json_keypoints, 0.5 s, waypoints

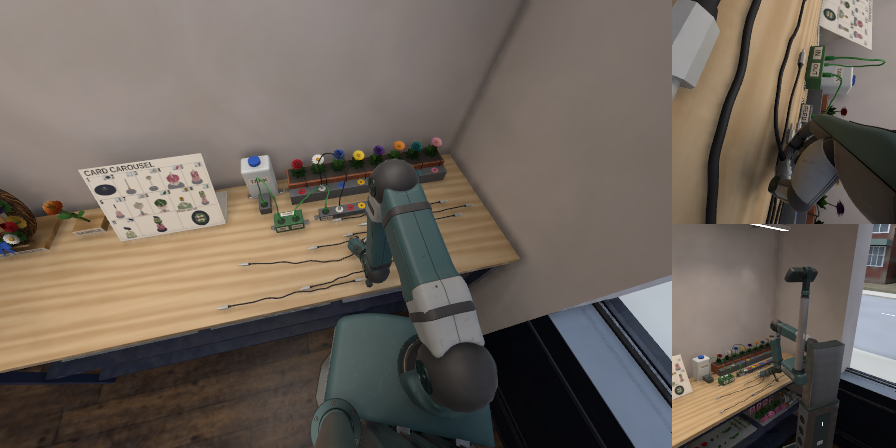R 497 157 12, 68 -29 -67, 40 92 1, 2, tips 18 34 106, 18 58 108, 7 44 67. Base. Head 10 57. Camera 9 185 893, 53 9 -84, 17 -99 0
{"arm": {"points": [415.6, 191.4, 93.1, 493.1, 147.0, 12.2, 501.6, 166.9, 12.4], "thumb": [17.9, 34.1, 105.7], "index": [18.3, 57.7, 107.8], "middle": [6.6, 43.8, 67.1]}, "base": [0.0, 0.0, 0.000], "head": [0.172, 0.998]}

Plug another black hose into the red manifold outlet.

{"arm": {"points": [455.9, 190.3, 176.1, 515.2, 160.0, 75.8, 527.6, 175.6, 80.5], "thumb": [18.9, 41.1, 101.7], "index": [20.3, 50.7, 103.8], "middle": [6.6, 43.8, 64.1]}, "base": [0.0, 0.0, 0.001]}
